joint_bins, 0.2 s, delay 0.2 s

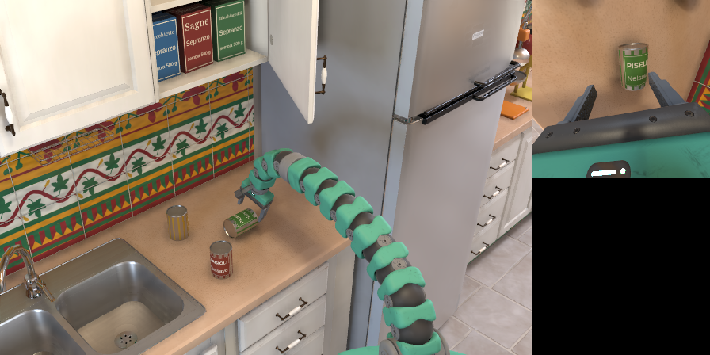R joints -19 22 -9 6 10 22 71, 704 446 146, 27 25 -93, 55 75 36, 86. Torso joints 387. Camera -1044 330 1377, 85 3 -53, 3 -100 0

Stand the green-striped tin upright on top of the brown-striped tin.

125 130 127 127 113 126 149 199 128
